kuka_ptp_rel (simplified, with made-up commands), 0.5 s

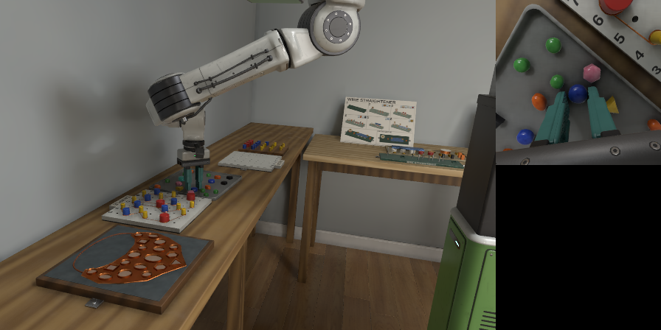R joints -24 65 104 88 -65 -76 -25, 726 -205 21, 0 0 -100, 71 71 0, 27. Torso joints 542. Base. Camera 279 904 431, 22 -94 -27, -97 -25 5

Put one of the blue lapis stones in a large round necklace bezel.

PTP_REL {A1 -0.25, A2 0.79, A3 -0.72, A4 1.29, A5 -0.59, A6 -1.13, A7 -0.46}
GRIP(0.5)
